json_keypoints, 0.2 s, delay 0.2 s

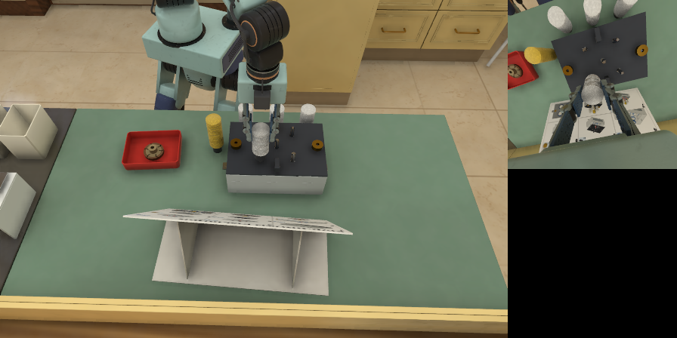R 334 387 208, 1 0 -100, -36 93 -1, 39. Camera 838 584 858, -51 -22 -83, -39 92 0
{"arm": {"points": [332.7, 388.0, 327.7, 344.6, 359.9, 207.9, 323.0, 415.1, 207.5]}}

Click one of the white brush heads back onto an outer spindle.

{"arm": {"points": [333.4, 387.1, 310.6, 342.6, 365.7, 190.5, 325.1, 410.2, 190.7]}}
